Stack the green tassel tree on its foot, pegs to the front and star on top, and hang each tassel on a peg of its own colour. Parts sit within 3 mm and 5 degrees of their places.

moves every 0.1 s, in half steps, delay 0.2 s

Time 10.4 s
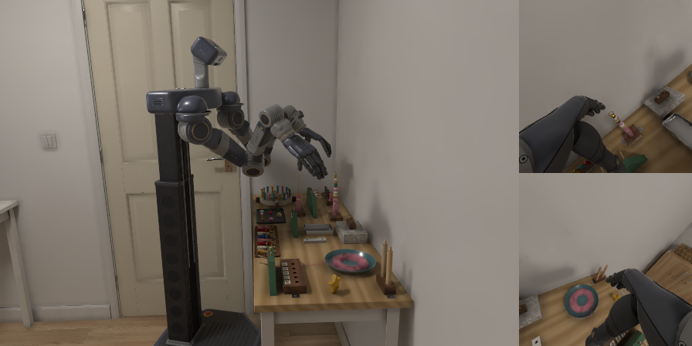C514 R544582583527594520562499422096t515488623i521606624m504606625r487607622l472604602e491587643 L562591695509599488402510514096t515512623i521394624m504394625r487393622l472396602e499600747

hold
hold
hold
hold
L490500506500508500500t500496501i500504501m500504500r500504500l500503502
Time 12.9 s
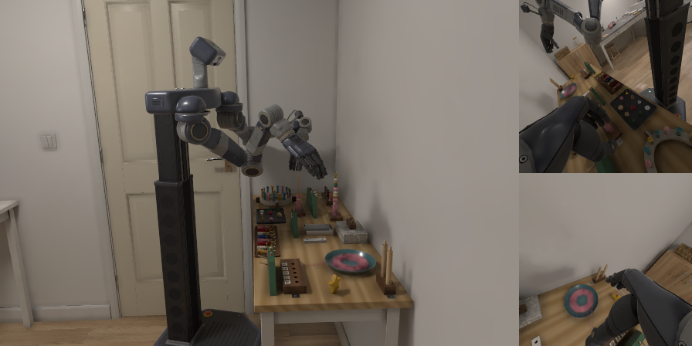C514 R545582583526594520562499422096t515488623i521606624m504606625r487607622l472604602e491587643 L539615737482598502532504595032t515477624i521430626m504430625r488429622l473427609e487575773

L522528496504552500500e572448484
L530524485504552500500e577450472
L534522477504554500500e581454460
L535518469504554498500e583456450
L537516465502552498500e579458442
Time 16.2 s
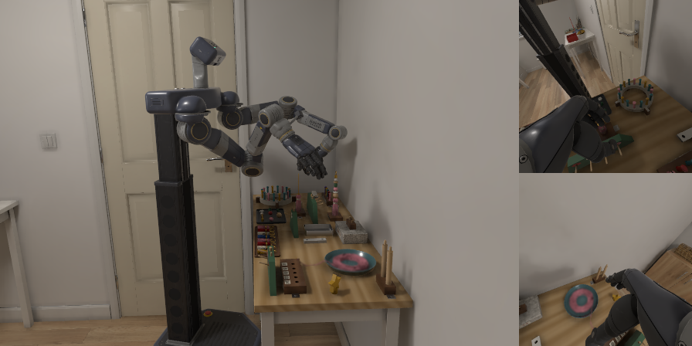C514 R545582583526594520562499422096t515488623i521606624m504606625r487607622l472604602e491587643 L562613712508591541600493498033t515477624i521429626m504429625r488428622l473427609e535539732

L485572450520502492500
L489572468516502494500e509546440
L492558484510502496500
L494538494506502496500
L496518498
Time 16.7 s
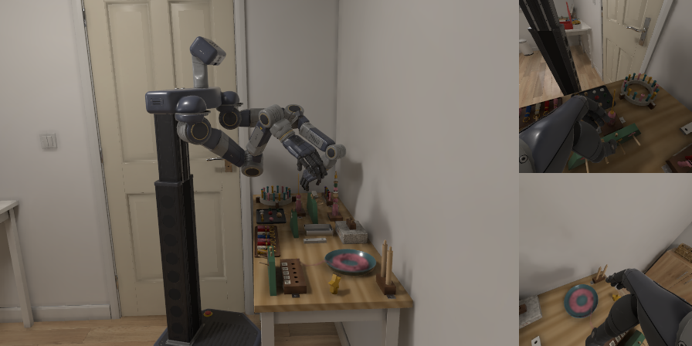C514 R545582583526594520562499422096t515488623i521606624m504606625r487607622l472604602e491587643 L560629698515581557599487492033t515477624i521429626m504429625r488428622l473427609e539550715

hold
L498498500
hold
L498500500
L500512504
L500526508
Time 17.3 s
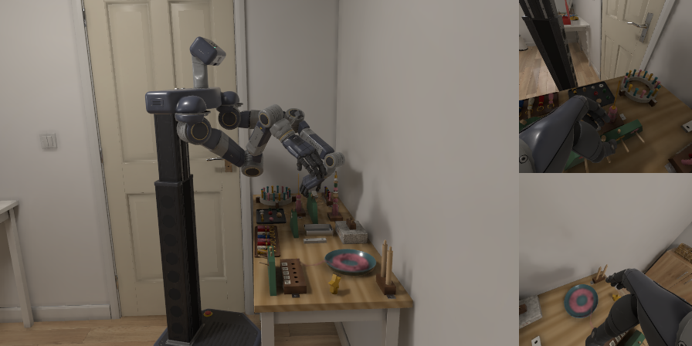C514 R545582583526594520562499422096t515488623i521606624m504606625r487607622l472604602e491587643 L559633698516580558599486492033t515477624i521429626m504429625r488428622l473427609e539552714

L500540512
L500548514
L500546514
L498538510t500497500i500505500m500504500r500504500l500504500e496524490
L498526506t500496500i500506500m500505500r500505500l500505500e498516488
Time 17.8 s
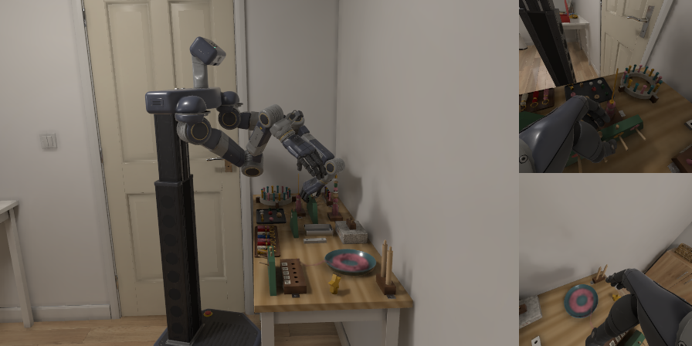C514 R545582583526594520562499422096t515488623i521606624m504606625r487607622l472604602e491587643 L560643701516580558599486492033t515477624i521429626m504429625r488428622l473427609e538560713

L498514504i500506500m500505500r500505500l500505500e498512494
Lt500497501i500506500m500505500r500505500l500505500e500504496
L496500500t500497501i500506500m500505500r500505500l500505500
Lt500496500i500507500m500505500r500505500l500505500
Lt500494500m500505500r500505500l500505500
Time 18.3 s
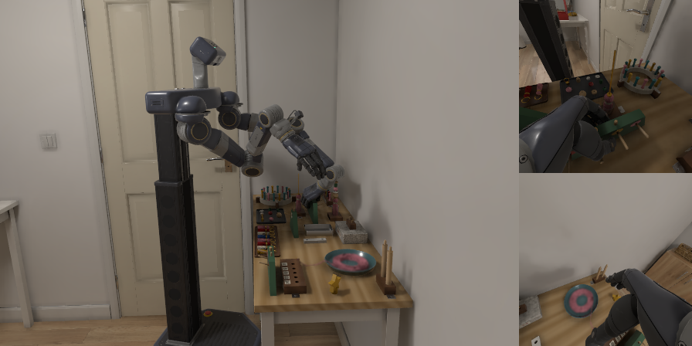C514 R545582583526594520562499422096t515488623i521606624m504606625r487607622l472604602e491587643 L560648702516580558599486492020t515472625i521438626m504436625r488436622l473435609e537562712

Lt500497499i500503499m500501500r500507500l500507500
Lt500488497i500506498m500502499r500505499
Lt501479493i499510496m500504497r500503499
Lt502474491i499513495m500505497r501504498
L498496500
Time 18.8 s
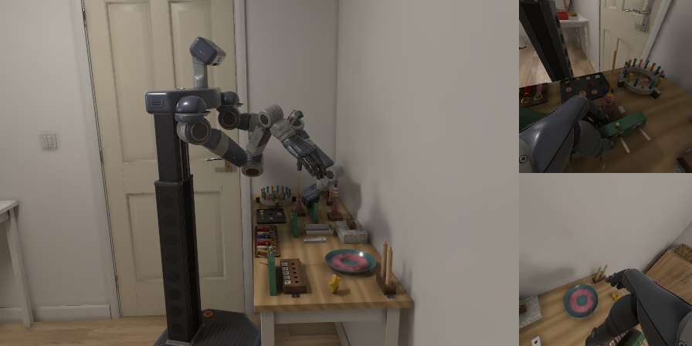C514 R545582583526594520562499422096t515488623i521606624m504606625r487607622l472604602e491587643 L560648702516580558599486492017t515472625i521440626m504439625r487441622l472443609e537562712

L498486498i499515495m500506498l500501500
L500470492498498498500
L506452478496492496500
L509438460496486494500
L511436438494476490500e505470476
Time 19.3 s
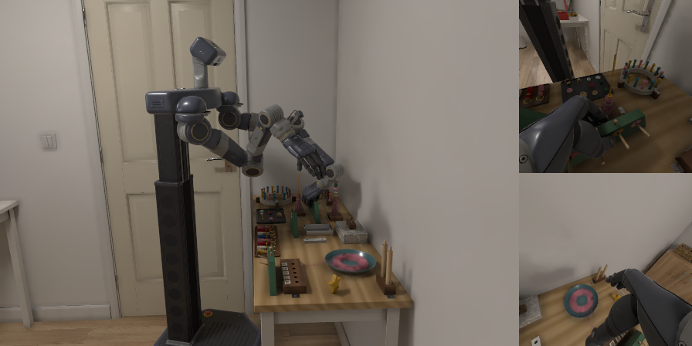C514 R545582583526594520562499422096t515488623i521606624m504606625r487607622l472604602e491587643 L561644701516580557599485493015t516469624i520439626m504440625r488441622l472443609e538559713

L510442420492466488500e503476466
L504448412492458488500e501486466
L494454414492452490500e501492472
L484458422492448490500e502488488
L476458431494446492500
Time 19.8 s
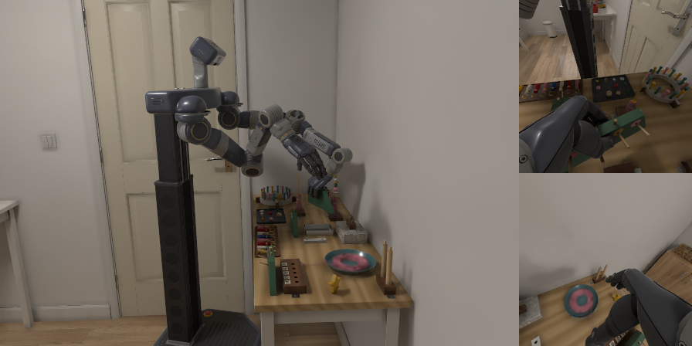C514 R545582583526594520562499422096t515488623i521606624m504606625r487607622l472604602e491587643 L563629681506583556594476524015t516469624i520439626m504440625r488441622l472444609e539553707

L471460439496446494500t500477492i500516494r500503499
L469464443496446494500
L469466447498446494500e501480526
L469468451498444496500
L467472455498444498500
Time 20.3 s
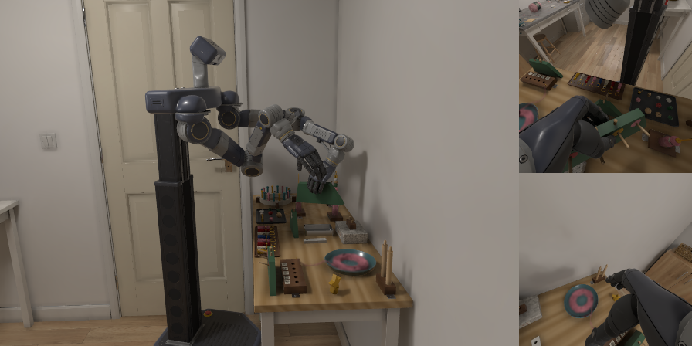C514 R545582583526594520562499422096t515488623i521606624m504606625r487607622l472604602e491587643 L556618662485586549568473568015t516469624i520439626m504440625r488441622l472444609e539548712

L469474457496444498500
L471480459496446496500e495484538
L473486461498446498500e493480534
L477494464496444498500e493484534
L483500466496444498500
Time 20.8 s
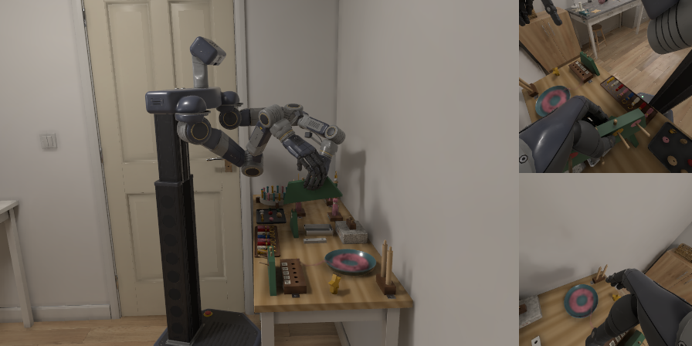C514 R545582583526594520562499422096t515488623i521606624m504606625r487607622l472604602e491587643 L547612649465587533523474594015t516469624i520439626m504440625r488441622l472443609e538544722

L489504468496444500500
L495512472496446500500
L505516476494446500500e492490522
L516516480492444498500e494484514
L528516483492444498500e496480506
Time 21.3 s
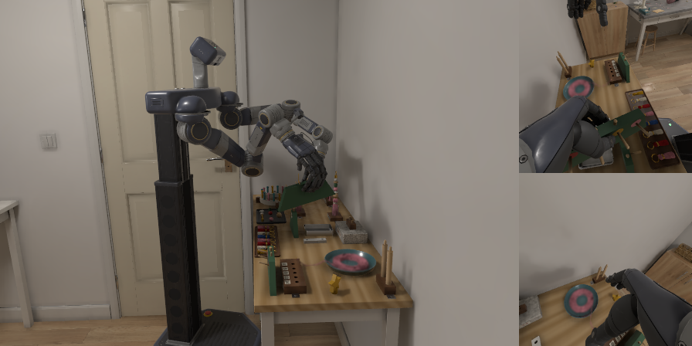C514 R545582583526594520562499422096t515488623i521606624m504606625r487607622l472604602e491587643 L544614640454588508472477593015t516469624i520439626m504440625r488441622l472443609e535541730

L538516487492446500500t499477492m501505498e498482500
L550512491490446500500e498480498
L562506495488446498500e500474488
L576502496488446496500
L586498500488446496500
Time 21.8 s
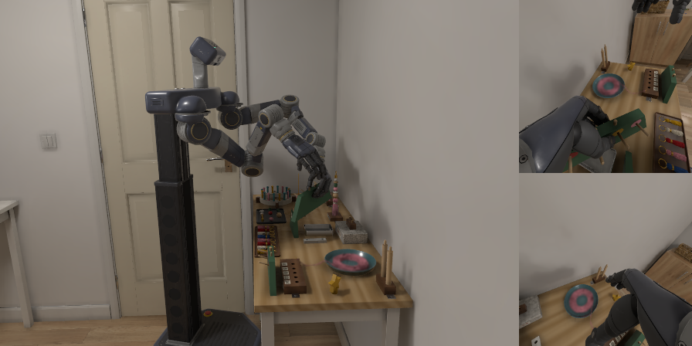C514 R545582583526594520562499422096t515488623i521606624m504606625r487607622l472604602e491587643 L555619635458588476429484568015t515469624i520439626m504440625r488441622l472443609e534535731

L590498502488448496500
L590500502488452496500
L568502500490464496500
L544504501494478496500
L532506503498484496500
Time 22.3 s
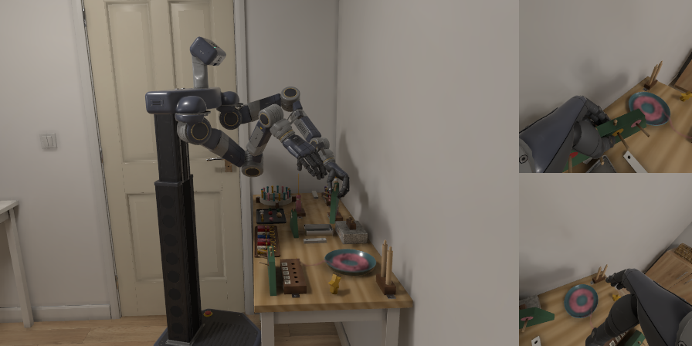C514 R545582583526594520562499422096t515488623i521606624m504606625r487607622l472604602e491587643 L580620634478584450405492529015t515469624i520439626m504440625r487441622l472443609e535526718

L530508503498484498500
L528508501496486498500
L520510502496490498500e506516490
L516510502498492498500e506520496
L514510502498492498500e506522498
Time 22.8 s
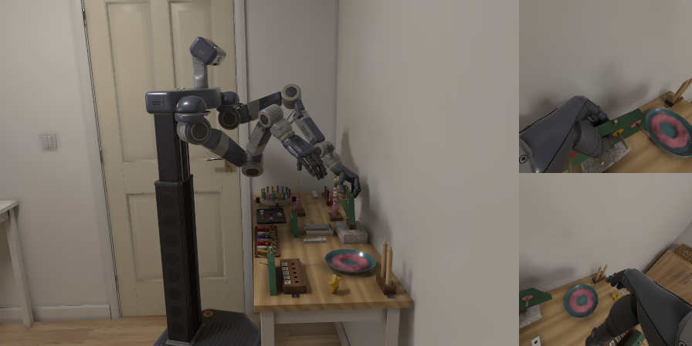C514 R545582583526594520562499422096t515488623i521606624m504606625r487607622l472604602e491587643 L591623635488582444401495514015t515469624i520439626m504440625r487441622l472443609e536526710

L508508502
L502502502500498500500
L498498500
Lt499478492i500516494r500504498l500502499
hold
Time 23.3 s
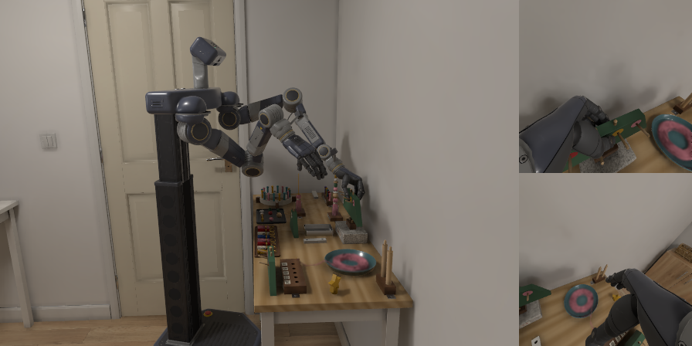C514 R545582583526594520562499422096t515488623i521606624m504606625r487607622l472604602e491587643 L594625635491582443401496510015t515469624i520439626m504440625r487441622l472443609e537528710

hold
L498502500500500502500
L496506498
L496508498500500504500
L496508498
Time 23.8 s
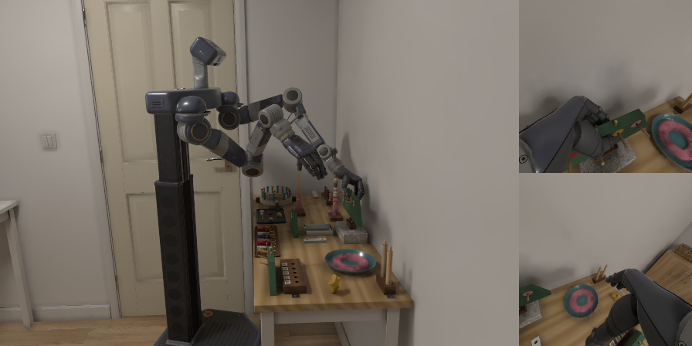C514 R545582583526594520562499422096t515488623i521606624m504606625r487607622l472604602e491587643 L594625635490582443401495510015t515470624i521440626m504440625r487442621l472444609e537529710

L498508500
L498510500502498500500
L498514500
L496512498
L496510500
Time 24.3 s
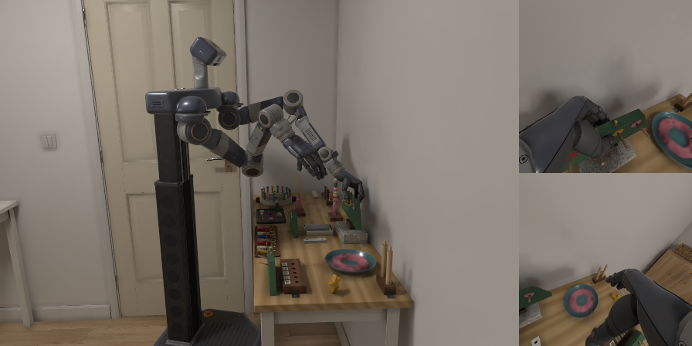C514 R545582583526594520562499422096t515488623i521606624m504606625r487607622l472604602e491587643 L593629635489582443401493509015t515470624i521440626m504440625r487442621l472444609e538531709

L498504500
hold
hold
L496498500t499484495i500511496m500503499r501502499l501500500
Lt500495499i500503499m500501500r500501500l501500500
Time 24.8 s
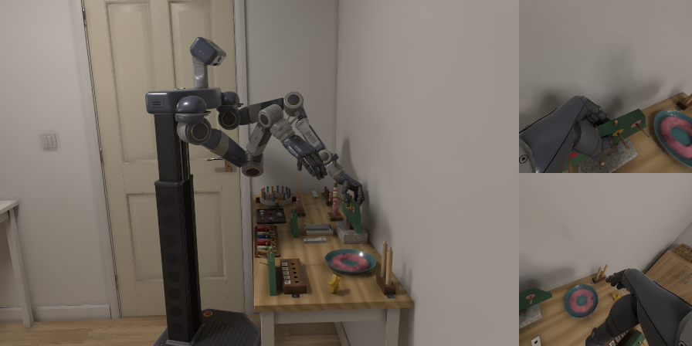C514 R545582583526594520562499422096t515488623i521606624m504606625r487607622l472604602e491587643 L593631635489582443401493509015t515470624i521440626m504440625r487442621l472444609e538533709

L498498500t500501500i500499500m500499500r500499500l500499500
Lt500502500i500497500m500498500r500498500l499498500
Lt500503500i500497500m500496500r500496500l499496500
Lt500504500i500495500m500495500r500494500l499494500
Lt500505500i500492500m500493500r500491500l500489500
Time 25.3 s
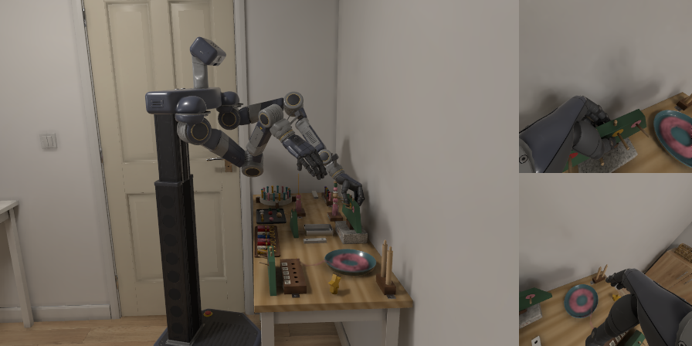C514 R545582583526594520562499422096t515488623i521606624m504606625r487607622l472604602e491587643 L593631635489582443401493509021t515473625i521437626m504437625r487439621l472442609e538533709

Lt500503500l500490500
Lt500501500i500497499l500491500
Lr500498500l501495500
hold
hold
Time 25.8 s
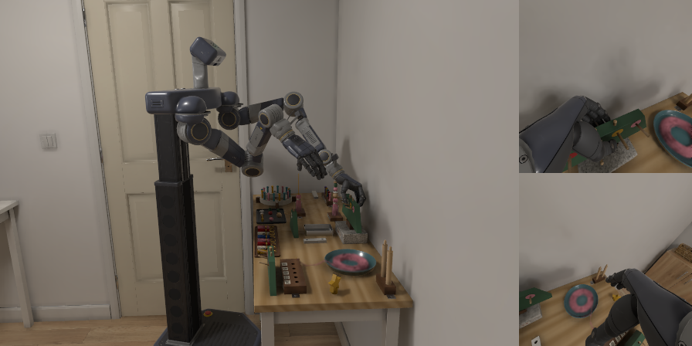C514 R545582583526594520562499422096t515488623i521606624m504606625r487607622l472604602e491587643 L593631635489582443401493509031t515477625i521430625m504431625r487430622l472428609e538533709

R496500498t500501500i500499500m500499500r500499500
R492506494498496502500t500509501i500491501m500491500r500491500l500493504 L496490502
R484516490494490506500t500511501i500487501m500488500r500488500l500491505 L496480504
R472528483490484510500t500515501i500486501m500488500r500488500l501491504 L496464510
R463538477488478512500t500513500i500488500m500488500r500488500l501490504 L496452516498502500500
R457544473484474514500t500512500i500489500m500488500r500488500l500492503 L493444526496504496500
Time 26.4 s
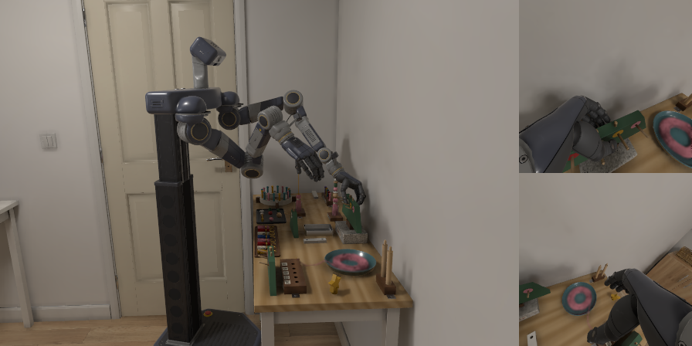C514 R541586580521596517568499426079t515500624i521592626m504595625r488595622l472596607e490590640 L593627636489582444401493509031t515477625i521430625m504431625r487430622l473427609e537529710

R455548471482472516500t500513500i500489500m500488500r500488500l500487502 L487440542496508492500
R455548473482472516500t500512500i500488500m500488500r500488500l500488500 L479440558496514488500
R455548475480472514500t500510500i500488500m500488500r500488500l500490499 L474442571496520484500
R455548475478470512500t500508500i500494500m500495500r500495500l500492499 L472444577499526476500e455534639
R455550475478470510500t500502500i500496500m500495500r500495500l500495500 L472444579505528470500e441548637
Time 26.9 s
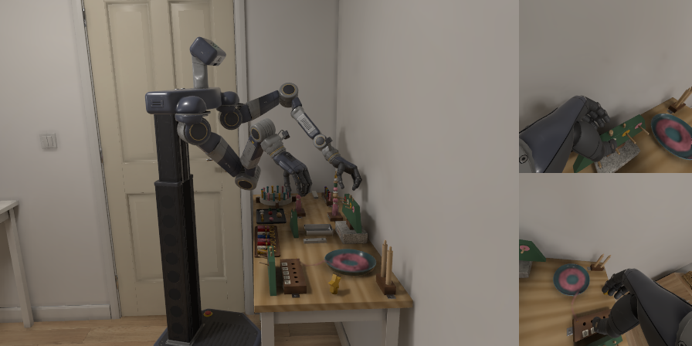C514 R529599572503600504585499447042t515518624i521574626m504576625r488576622l473578609e484601633 L589611649491581442402503520031t515477625i521430625m504431625r487430622l473427609e531524734

R457550475478472510500t500503500m500497500 L470444577507528468500e431554624
R457552473478472508500i500497499m500498499 L470442577509528466500e420562612
R457554473478472506500t501509498i500494499m500497499 L468440575511526462500e416566596
R459554475478472506500t500501500i500501500m500499500e403542470 L470444571511522462500e416560578
R468542481484480504500 L475456553507516470500e433544551
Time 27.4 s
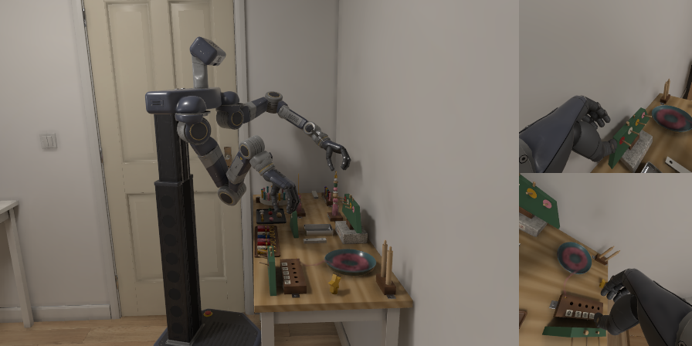C514 R516615564496598480597499476027t516526624i521567625m504570625r488571622l473573609e464614625 L581594673506587451418533547031t515477625i521430625m504431625r487430622l473427609e510536766

R480528488490486502500 L483470532506510480500e455530531
R486524490492490502500i500501500 L489476524504506484500e466520521
R486526490492492502500 L489478524504506484500e468520519
R484522488492490500500e451506467 L485476524504506484500e466524517
R484520486490488498500e373496373 L485472526506504482500e464526517
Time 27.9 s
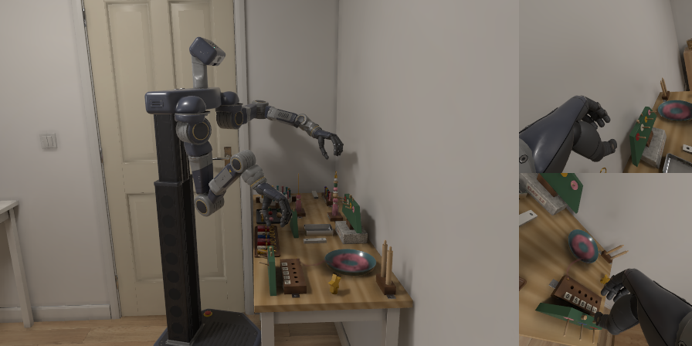C514 R512623560496595470599500487032t515524624i521570625m504570625r488571622l473573609e443621615 L578587682518587454430544555031t515477625i521430625m504431625r487430622l473427609e496544775

R484528490488488500500e340476340 L483470530506504480500e460526515
R478542488490486502500 L483468530506504478500e458528513
R478544490492486502500 L483468528504504480500e460528511
R486532494492490500500 L487474526504502482500
R492524496494492500500 L490482520502502486500
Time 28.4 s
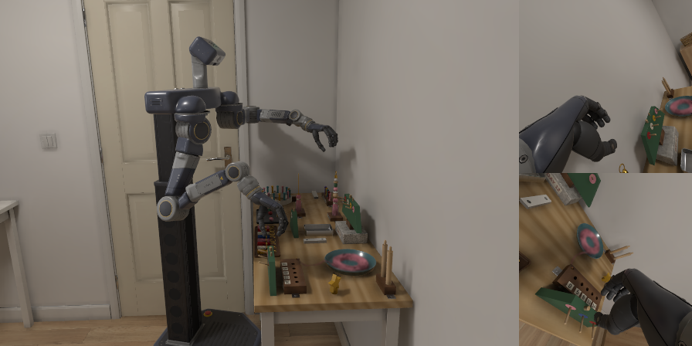C514 R508631557500592460600500499032t515524624i521570625m504570625r488571622l473573609e415616590 L574578691533584457441554560031t515477625i521430625m504431625r487430622l473427609e484552780

L496490510
L498496502
hold
hold
hold
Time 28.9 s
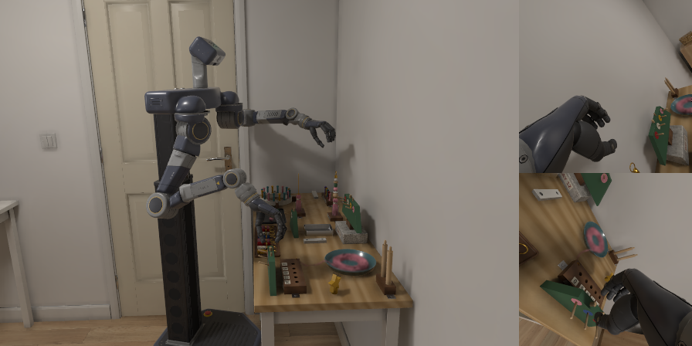C514 R507634556501591458600500503032t515524624i521570625m504570625r488571622l473573609e410614588 L574576693538582457445557561031t515477625i521430625m504431625r487430622l473427609e481555780

hold
R494498500
L498500500
hold
hold
R500514496
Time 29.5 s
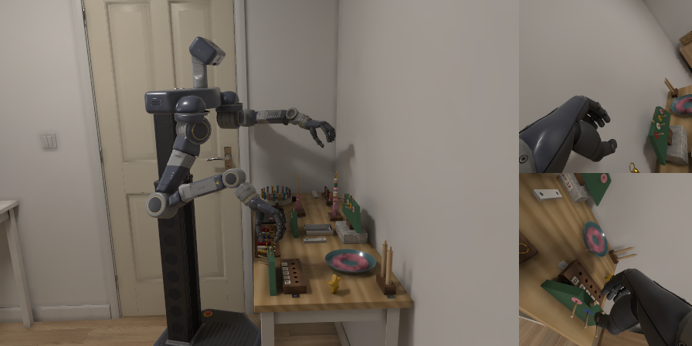C514 R507633556501591458600500503032t515524624i521570625m504570625r488571622l473573609e410613588 L573576694538582457445557561031t515477625i521430625m504431625r487430622l473427609e481555780

R500528494
R500542492
R502552490500500498500
R502548490
R498538492t500504500i500496500m500496500r500495500l500496500
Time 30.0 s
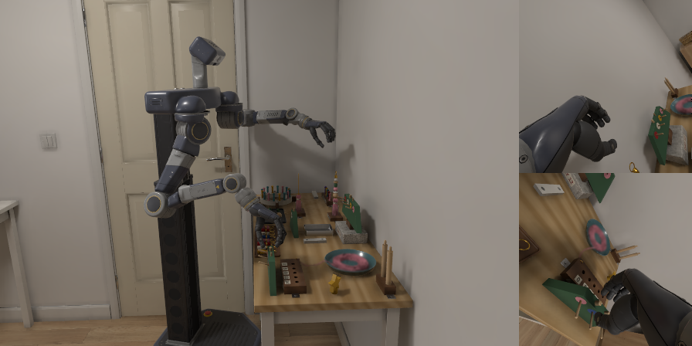C514 R507641555501591458600500503032t515524624i521570625m504570625r488571622l473573609e407612588 L574576694538582457445557561031t515477625i521430625m504431625r487430622l473427609e481555780

R498526496t500505500i500495500m500495500l500495500
R498516496t500505500i500495500m500495500r500495500l500495500
Rt500505500i500495500m500495500r500495500l500495500
R498502500t500504500i500495500m500495500r500495500l500495500
Rt500504500i500495500m500495500r500494500l500495500
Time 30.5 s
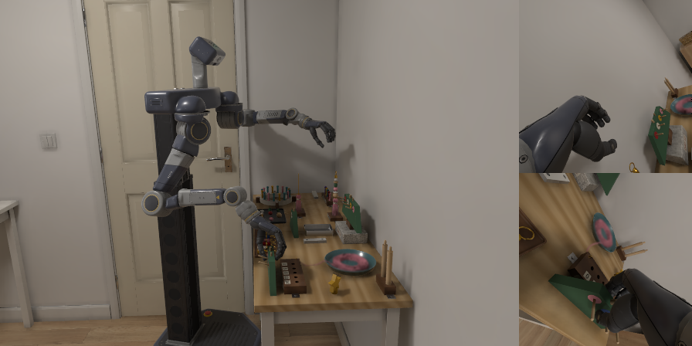C514 R508649553501591458600500503022t515529624i521565625m504565625r488566622l472568609e406612588 L574576694538582457445557561031t515477625i521430625m504431625r487430622l473427609e481555780

Rt500501500i500499500m500499500r500494500l500494500
Rt501510497i500497499m500499499r500498499
Rt502519493i500493497m500497498r500497499
Rt502525491i499490496m500495498r500496499
Rt502522492i499489496r501496499
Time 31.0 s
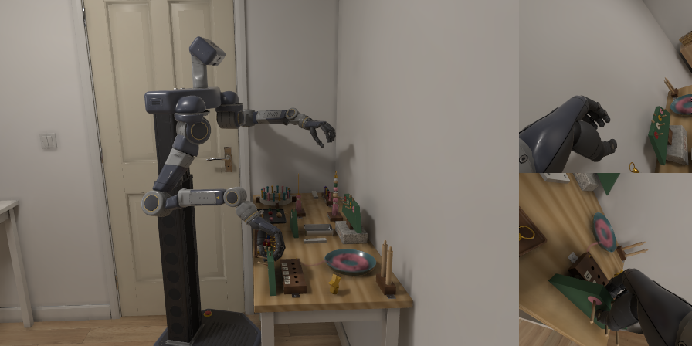C514 R508649553502591458600500503017t515531625i521562625m504562625r487561622l472560609e406611588 L573576694538582457445557561031t515477625i521430625m504431625r487430622l473427609e481555780

R498496500i499488496m500494497r501495498l500499500e500498494
R498488500
R500474502i500487496m501494498
R506452512t500521492r500498499
R515432524
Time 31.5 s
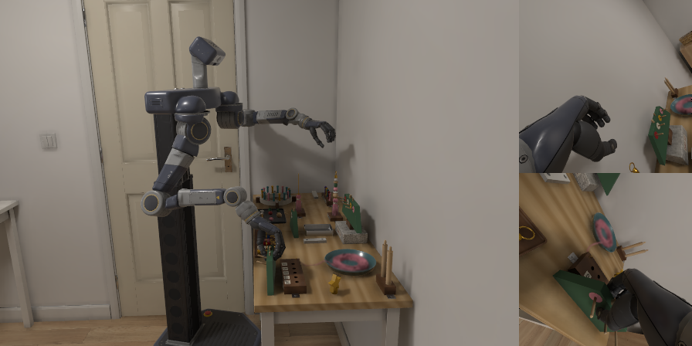C514 R508648553501591458600500503015t517532624i520562625m504561625r488560621l472559609e406611588 L574576694538582457445557561031t515477625i521430625m504431625r487430622l473427609e481555780

R527424535498500500500
R537426549
R543434559
R545444563500498500500
R550452569
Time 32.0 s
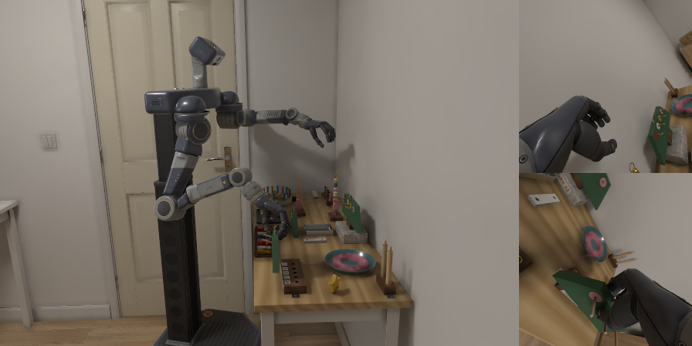C514 R516628565502590457600499503015t517533624i521563625m505562625r487560622l472559609e425620598 L574576693538582457445557561031t515477625i521430625m504431625r487430622l473427609e481555780

R554456573
R558458575498498498500t498521493e588480604
R560460573
R562462573
R562466571500498498500
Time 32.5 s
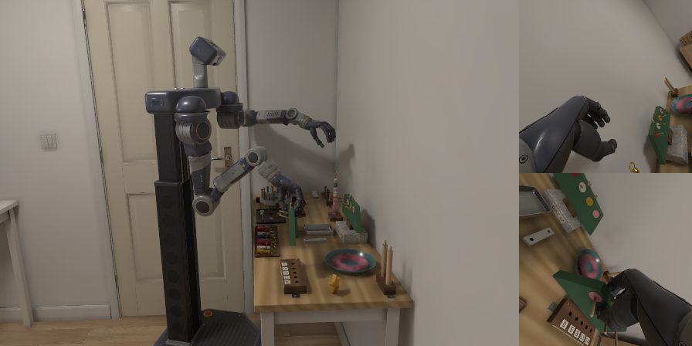C514 R530617583503590457600499505015t516533624i521562625m505562625r487560622l472559609e451618627 L574576694538582457445557561031t515477625i521430625m504431625r487430622l473427609e481555780

R564468571
R564470571498498498500e545460551
R566472571
R568474571500498498500
R568474569500498498500
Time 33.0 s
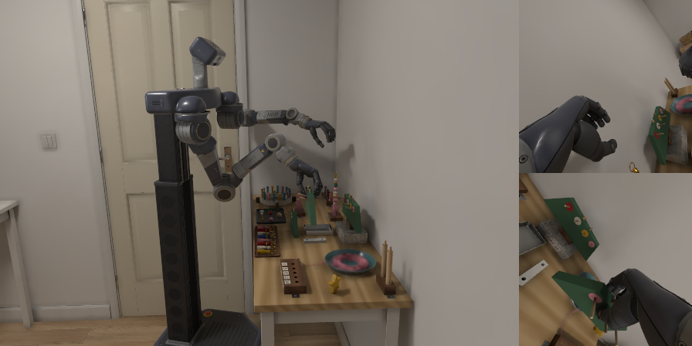C514 R549608603504590456600499506015t516532624i521562625m505562625r487561622l472559609e465608641 L574576694538582457445557561031t515477625i521430625m504431625r487430622l473427609e481555780

R570476568
R571478564500498498500
R573480564e545448523 L496498498
R575482562e546446519
R575486562500498498500e548446511
